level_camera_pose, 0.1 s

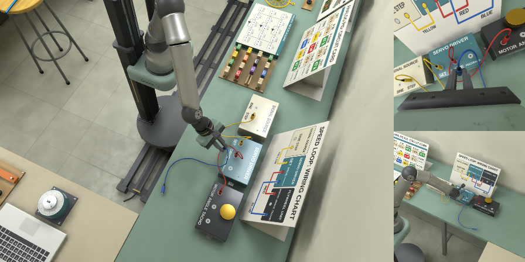R 106 1072 461, 55 80 -25, -62 19 -76, 13. Camera 1198, 0 90 45, 100 0 0
R526768365555580475438519424013

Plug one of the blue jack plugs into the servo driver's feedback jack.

R530770359561574472447512416000
